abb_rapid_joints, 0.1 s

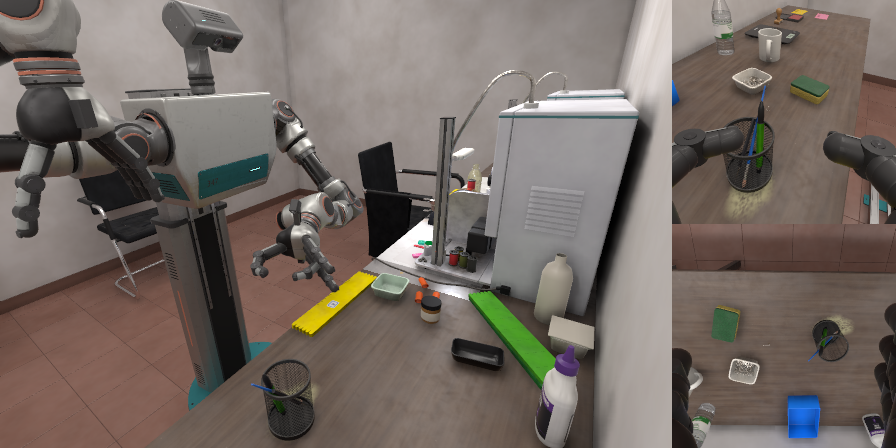R joints 170 87 -130 134 122 -115 -37, 345 -453 409, 0 0 -100, 0 100 0, 126, tips 0 -75 145, 23 74 147, 0 74 147, -23 74 147. L joints 38 7 -75 110 19 -33 111, 466 -248 219, 26 -94 -21, -97 -26 0, 50, tips 0 34 130, 23 -100 131, 0 -33 132, -23 -102 129. Torso joints 682. Base. Camera 848 -655 538, -49 79 -37, 86 51 -5
T_ROB_R: MoveAbsJ [169.8,87.4,-130.0,134.4,122.0,-115.1,-36.9], vmax, fine, tool0;
T_ROB_R: g_MoveTo 126.1;
T_ROB_R: Set_thumb [0.0,-75.3,145.1];
T_ROB_R: Set_index [23.0,73.7,146.7];
T_ROB_R: Set_middle [0.0,73.6,146.7];
T_ROB_R: Set_ring [-23.0,73.6,146.7];
T_ROB_L: MoveAbsJ [38.3,7.4,-75.2,109.7,19.5,-33.1,110.9], vmax, fine, tool0;
T_ROB_L: g_MoveTo 49.6;
T_ROB_L: Set_thumb [0.0,34.2,129.9];
T_ROB_L: Set_index [23.0,-100.4,131.2];
T_ROB_L: Set_middle [0.0,-33.0,131.9];
T_ROB_L: Set_ring [-23.0,-102.4,129.3];
Set_torso [682.5];
Set_base [0.0,0.0,0.0];

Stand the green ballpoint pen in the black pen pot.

T_ROB_R: MoveAbsJ [169.8,87.3,-130.0,134.4,122.0,-115.1,-36.9], vmax, fine, tool0;
T_ROB_L: MoveAbsJ [38.4,7.8,-75.2,110.7,19.7,-33.4,110.9], vmax, fine, tool0;
T_ROB_L: g_MoveTo 50.0;
T_ROB_L: Set_thumb [0.0,34.4,129.9];
T_ROB_L: Set_index [23.0,-103.1,128.6];
T_ROB_L: Set_middle [0.0,-32.7,131.3];
T_ROB_L: Set_ring [-23.0,-102.1,129.6];
Set_base [0.0,0.2,0.0];
